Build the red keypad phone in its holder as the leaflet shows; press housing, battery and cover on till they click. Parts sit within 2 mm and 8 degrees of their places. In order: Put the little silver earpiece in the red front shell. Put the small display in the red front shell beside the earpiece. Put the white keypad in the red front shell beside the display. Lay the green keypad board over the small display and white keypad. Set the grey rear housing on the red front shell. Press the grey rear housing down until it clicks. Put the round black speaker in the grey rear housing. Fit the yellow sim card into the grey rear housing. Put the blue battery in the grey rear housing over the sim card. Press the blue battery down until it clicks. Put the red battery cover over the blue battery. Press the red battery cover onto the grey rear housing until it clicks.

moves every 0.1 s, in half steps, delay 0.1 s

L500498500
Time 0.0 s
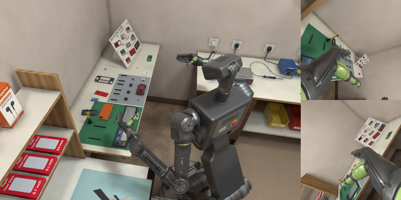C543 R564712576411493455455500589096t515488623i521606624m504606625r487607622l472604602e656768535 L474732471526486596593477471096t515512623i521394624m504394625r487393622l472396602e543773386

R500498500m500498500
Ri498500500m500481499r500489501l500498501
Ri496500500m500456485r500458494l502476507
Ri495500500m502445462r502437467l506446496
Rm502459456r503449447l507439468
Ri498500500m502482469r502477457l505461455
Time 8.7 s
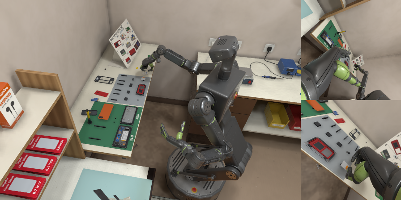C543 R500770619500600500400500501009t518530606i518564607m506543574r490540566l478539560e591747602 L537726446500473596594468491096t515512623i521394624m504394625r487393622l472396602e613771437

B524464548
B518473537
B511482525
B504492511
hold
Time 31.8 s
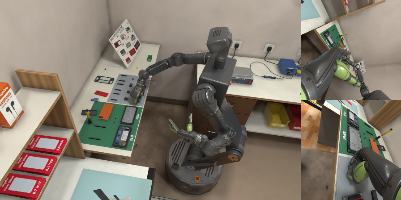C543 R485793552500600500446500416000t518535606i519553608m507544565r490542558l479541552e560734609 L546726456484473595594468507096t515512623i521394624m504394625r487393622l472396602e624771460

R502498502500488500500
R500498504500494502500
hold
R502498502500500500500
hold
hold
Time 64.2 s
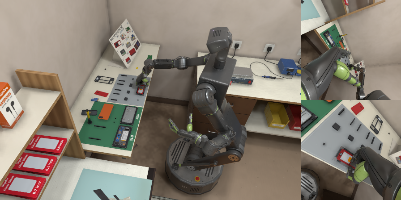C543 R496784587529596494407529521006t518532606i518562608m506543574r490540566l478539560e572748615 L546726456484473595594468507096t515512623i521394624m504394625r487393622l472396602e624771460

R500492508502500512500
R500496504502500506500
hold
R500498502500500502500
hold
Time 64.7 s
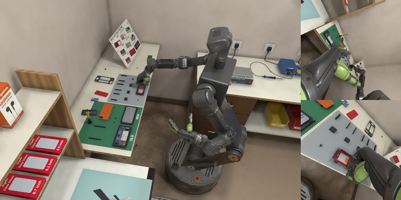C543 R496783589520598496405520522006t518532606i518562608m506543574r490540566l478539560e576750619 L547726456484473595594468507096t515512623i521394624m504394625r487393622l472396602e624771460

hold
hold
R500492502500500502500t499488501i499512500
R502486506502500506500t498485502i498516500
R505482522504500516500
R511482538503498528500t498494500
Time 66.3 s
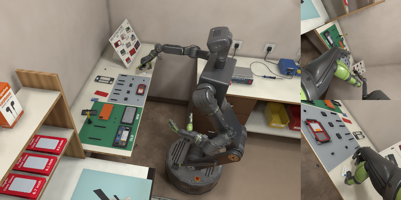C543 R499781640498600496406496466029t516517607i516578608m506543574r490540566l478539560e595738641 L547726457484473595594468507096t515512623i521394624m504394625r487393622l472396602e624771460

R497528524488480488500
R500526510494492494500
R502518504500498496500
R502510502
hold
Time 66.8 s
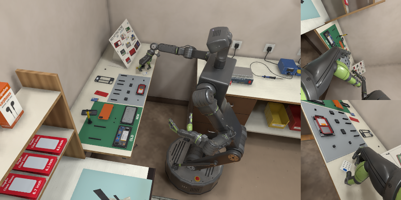C543 R499787643505599491410500457029t516517607i516578608m506543574r490540566l478539560e587737637 L547726457484473595594468507096t515512623i521394624m504394625r487393622l472396602e624771460

R500502500
hold
hold
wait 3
R500498498
hold
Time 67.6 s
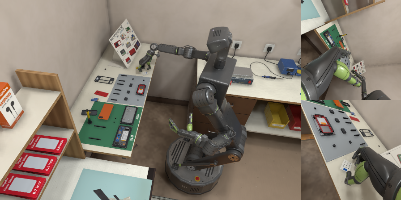C543 R499788643505599491409501458029t516517607i516578608m506543574r490540566l478539560e587737637 L547726457484473595594468507096t515512623i521394624m504394625r487393622l472396602e624771460

hold
R500512496
R500524494
R500528494
R500524496
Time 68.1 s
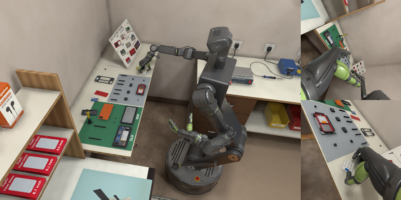C543 R499791642505599491409501458029t516517607i516578608m506543574r490540566l478539560e587738636 L547726457484473595594468507096t515512623i521394624m504394625r487393622l472396602e624771460

R500516498
R500508498
hold
hold
R500500500
hold
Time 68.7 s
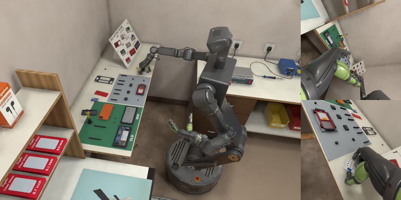C543 R499795642505599491409501458029t516516607i516578608m506543574r490540566l478539560e587740635 L547726456484473595595468507096t515512623i521394624m504394625r487393622l472396602e624771460

hold
Rt501506499i501495500
hold
Ri501495500
Rt500501500i500495500
Rt500499500i500498499m500500499
Rt500502500i500497499m500500497r500500498l500500498
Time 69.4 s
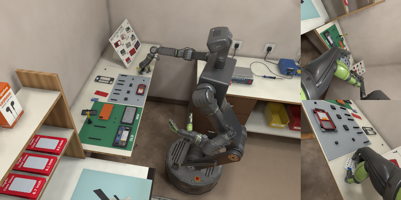C543 R499795642505599491409501458023t516520606i517573608m506543574r490540566l478539560e586740635 L547726456484473595594468507096t515512623i521394624m504394625r487393622l472396602e624771460

Rt500503499r500500497l501500497
Rt500505499i500496499m500500497
Ri501495499m500500497r500500497l501501497
Rt501506499m500500497r500500497
Ri501494499m500500497l500500498
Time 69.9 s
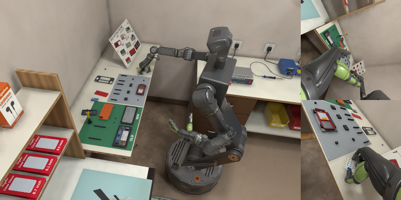C543 R499795642505599491409501458023t516520607i517572607m506543570r490540562l479540556e586740635 L547726456484473595595468507096t515512623i521394624m504394625r487393622l472396602e624771460

R500498500500502500500m500500497r500500497l500500498
R500496500502506502500
R500492498504516504500t500506498m500500497r500501497l500501498
R502488498506528506500
R502484500508542508500
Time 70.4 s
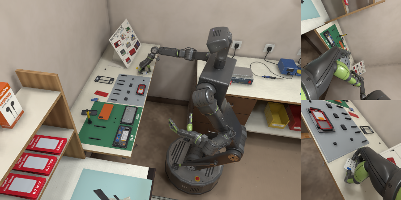C543 R498794642502600493406500466023t517520607i517572608m506544565r490541558l479541553e589741636 L546726457484473595594468507096t515512623i521394624m504394625r487393622l472396602e624771460

R502480498510554512500m500501498r499501499l500501498
R500476494507562518500
R500474492505568522500e544534497
R500474494503570524500m500501499r500501499e529548481
R498474498501572526500e513550472
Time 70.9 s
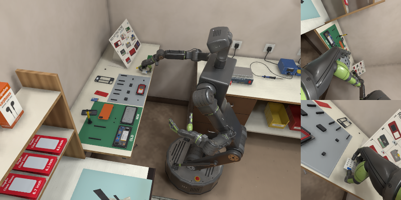C543 R498788642486599504403485520023t517521607i517572608m506545563r490542557l478542551e603745640 L547726457484473595595468507096t515512623i521394624m504394625r487393622l472396602e624771460

R496474500499574530500e499552464
R496474500495574532500e487554456
R498474500491574534500e476550447
R498476500489572534500e468544443
R498476500487568536500e462538441
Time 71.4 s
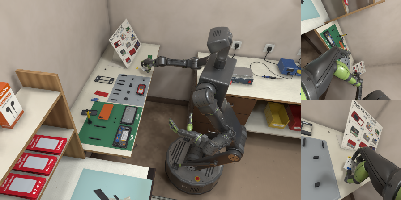C543 R497780642464592517446465577023t517521607i517572608m506545562r490542556l478542551e603759630 L547726456484473595595468507096t515512623i521394624m504394625r487393622l472396602e624771460

R498480500485564534500e460530445
R500484500485554530500
R500488500487538522500
R500494500492522514500
R498498502498510506500
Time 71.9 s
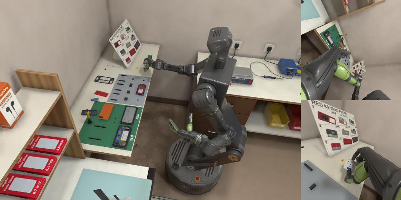C543 R497775642450583526498468595023t517521607i517572608m506545562r490542556l478542551e594767617 L547726456484473595594468507096t515512623i521394624m504394625r487393622l472396602e624771460

R500500502
R500498500500500500500
hold
B499502500
B496510500
B491524500
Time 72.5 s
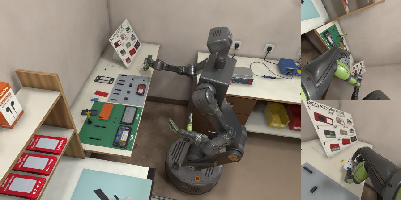C543 R496775642449582527501469595023t517521607i517572608m506545562r490542556l478542551e593767615 L547726456484473595595468507096t515512623i521394624m504394625r487393622l472396602e624771460

B485537500
B481546501
B479552501
B479554501
B480551500
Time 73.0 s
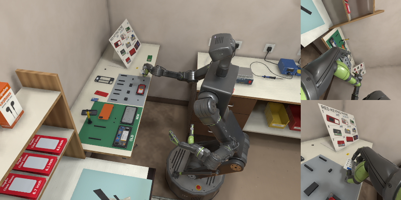C543 R494775619449582527500469595023t517521607i517572608m506545562r490542556l478542551e591767593 L545726433484473595594468507096t515512623i521394624m504394625r487393622l472396602e622771437

B482544500
B486535500
B491523501
B496510500
hold
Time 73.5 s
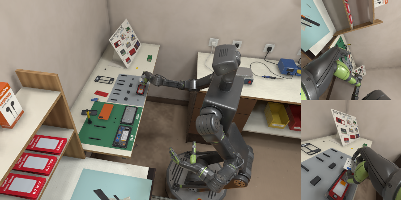C543 R493775595449582527500468595023t517521607i517572608m506545562r490542556l478542551e590767569 L543726409484472595594468507096t515512623i521394624m504394625r487393622l472396602e621771414

hold
hold
hold
hold
hold
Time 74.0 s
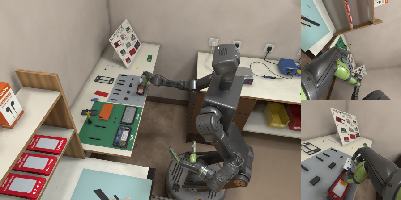C543 R493775596449582527500469595023t517521607i517572608m506545562r490542556l478542551e590767569 L543726410484473595594468507096t515512623i521394624m504394625r487393622l472396602e621771414

hold
hold
R498508504492504492500
R496518504482512483500
R494532504471520471500
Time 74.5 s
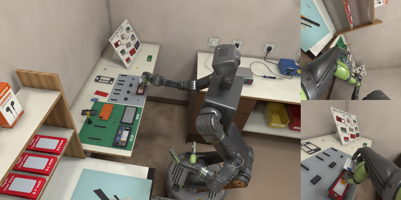C543 R493776596452584526501471596023t517521607i517572608m506545562r490542556l478542551e588766568 L543726410484473595595468507096t515512623i521394624m504394625r487393622l472396602e621771413

R492540506463524463500
R492538504467522465500
R494530502475518469500
R498520504485514478500
R500512504490510488500
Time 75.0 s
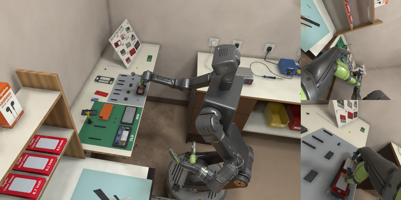C543 R492787595483598506515496599023t517521607i517572608m506545562r490542556l478542551e571757562 L543726409484473595594468507096t515512623i521394624m504394625r487393622l472396602e621771414

R500508502494504494500
R500502500
R502502500500500498500
hold
hold
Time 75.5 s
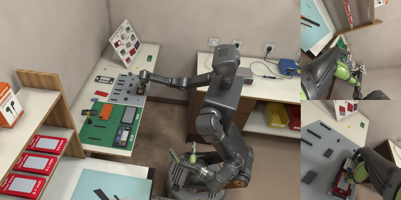C543 R492789595490599502519500598023t517521607i517572608m506545562r490542556l478542551e567754560 L543726409484473595594468507096t515512623i521394624m504394625r487393622l472396602e621771414

hold
R504500498502500510500
R508504496503498518500
R510508498503498518500t499506498i501494497
R508506498502498514500
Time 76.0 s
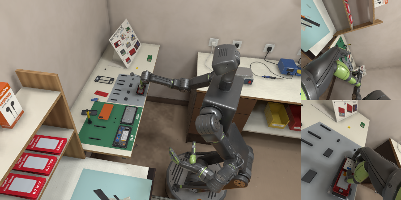C543 R493790595482598504518500598023t517521607i517572608m506545562r490542556l478542551e571758561 L543726409484473595594468507096t515512623i521394624m504394625r487393622l472396602e621771414

R504506498502498508500
hold
R500502502
hold
hold
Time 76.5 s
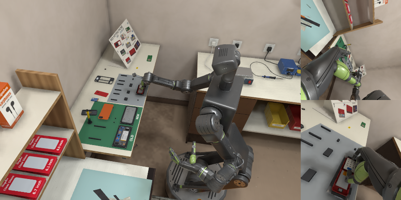C543 R493791595477597505517500598023t516521607i517573608m506545562r490542556l478542551e575761561 L543726409484473595594468507096t515512623i521394624m504394625r487393622l472396602e621771413

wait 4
R498500500498504500500
R496502502498506500500
R498502502
R500502500500502500500
hold
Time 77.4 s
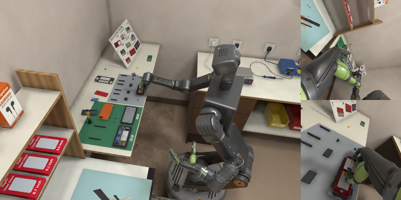C543 R493791595477597504520500598023t516521607i517573607m506545562r490542556l478542551e574761561 L543726409484473595594468507096t515512623i521394624m504394625r487393622l472396602e621771414

hold
hold
R500500500
R500498500
hold
R500498500
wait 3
Rt500503499i500497499
Rt499500500i500499500
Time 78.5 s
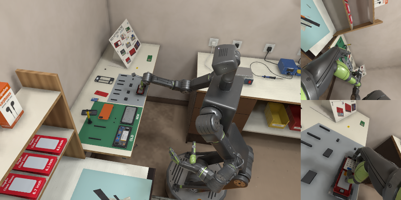C543 R493791595477597505521500598023t516521607i517573607m506545562r490542556l478542551e574760560 L543726409484473595594468507096t515512623i521394624m504394625r487393622l472396602e621771414

Rt500498500i500502500
Rt499497500i500503500
Rt500497500m500500501r500500501l500500501
Rm500499505r500500503l500499504
Rm500498507r500499504l500499503
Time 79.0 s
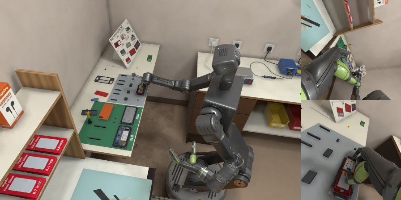C543 R493791595477597505521500598028t515518607i517575607m506545563r490542557l478542551e574760560 L543726409484473595594468507096t515512623i521394624m504394625r487393622l472396602e621771414

Rm500499505r500500503
Rr500500502l500500502
Rr500499502
Rr500499501
R502496500r500499501l501499500
R502492500l501499500
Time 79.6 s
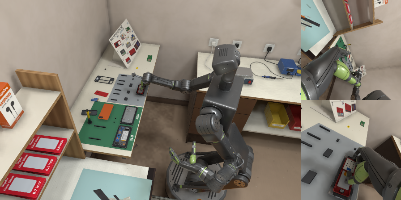C543 R493791595477597505521500598028t516517607i517576607m506544569r490541561l478541555e573760560 L543726409484473595594468507096t515512623i521394624m504394625r487393622l472396602e621771414

R508486498m500500502r500500502l501499502
R518478497m500500504r500500502l501499503e514504514
R522480497m500500504r500500502
R520488499m500500503r500500502l500500502
R514496498498498500500i499500500r500500502
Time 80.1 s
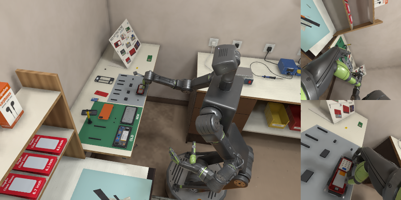C543 R496787594477597505521500598028t516517607i517576607m506544573r490541564l479539558e576761563 L543726409484473595594468507096t515512623i521394624m504394625r487393622l472396602e621771413

R508500498l500500501
R504500500500500500500
R502500500t500501500
hold
hold
R494494500486498498500t501506500i501494500
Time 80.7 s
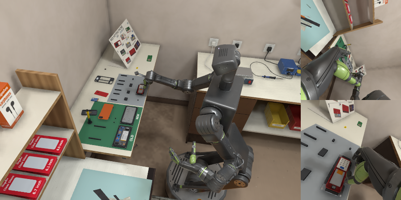C543 R498787594477597504520501598027t516518607i516576607m506544574r490541566l479539559e578763563 L543726409484473595594468507096t515512623i521394624m504394625r487393622l472396602e621771413

R486490496472496493500t502512500i502488501
R480490493458496491500i502488501
R476496493448494488500i500495500
R476502493450494489500i500496499
R480506493460496491500t500498500i500498499
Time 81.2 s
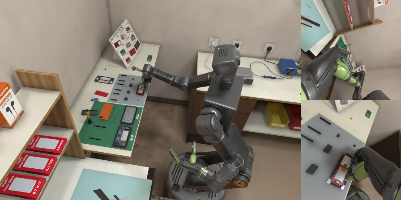C543 R494786591484595474518529594010t517529607i518564608m506544574r490541566l479539559e569754563 L543726409484473595594468507096t515512623i521394624m504394625r487393622l472396602e621771413

R486506494472496495500t499496499i501495499m500500499r500500499l500500499
R492506496482498497500t500502499i500499500m500500501r500499500l500500501
R496508498490500498500t500501499i500499499m500500501l501500500
R500510500t500504499i500497499m500500498r500500499l500500499
R502508502t500499500i500499500m499500500r500500501l501500500
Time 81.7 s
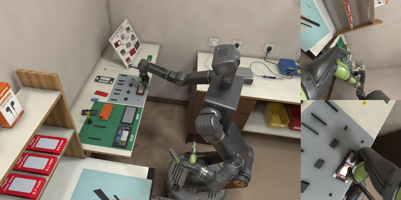C543 R491788588490586451517550585008t517530606i518561607m506544574r490540566l479539560e562744564 L543726410484473595594468507096t515512623i521394624m504394625r487393622l472396602e621771413

R502506502t500502500i500498500m500500499r500500499l500500499
R500502498i499503501m500500502r500500501l500500501
R500502494i499504502
R498502492t500501501i499504502
R498502492
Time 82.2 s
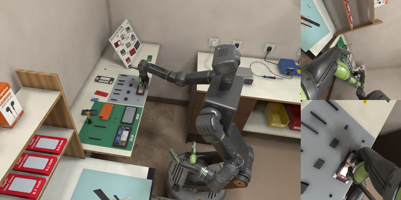C543 R491789588490587451517550585005t517532606i518560607m506543574r490540566l479539559e563745563 L543726409484473595594468507096t515512623i521394624m504394625r487393622l472396602e621771413

Ri499503501
hold
R502500500
R504496500500500500500
R508490502510500498500
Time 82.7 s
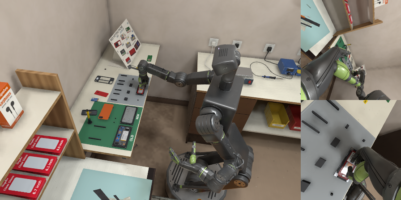C543 R490788587490587451517550585006t517532607i518563608m506544575r490540566l479539560e562745563 L543726409484473595594468507096t515512623i521394624m504394625r487393622l472396602e621771413

R514484504522500495500i500499500
R518478505532500493500
R520476505534500493500
R516484502526500495500
R510490502516500496500
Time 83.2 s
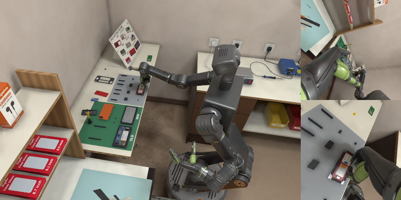C543 R495784589494596474519527594006t517532607i518563608m506544574r490540566l479539560e565750562 L543726409484473595594468507096t515512623i521394624m504394625r487393622l472396602e621771413

R504494502510500498500
R502496502
R502498500502500498500
hold
hold
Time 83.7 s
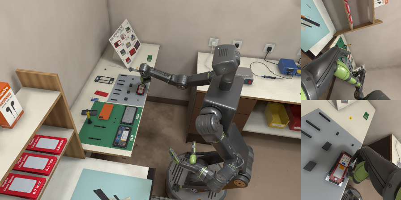C543 R496783590496598481520520596006t517532607i518563608m506544574r490540566l479539560e566751562 L543726410484473595594468507096t515512623i521394624m504394625r487393622l472396602e621771413

hold
R502496500502500504500t499491501i499508500
R502494500506500508500
R502490498514502514500
R504486496519504521500t500497499i500502499
R506484496529504531500
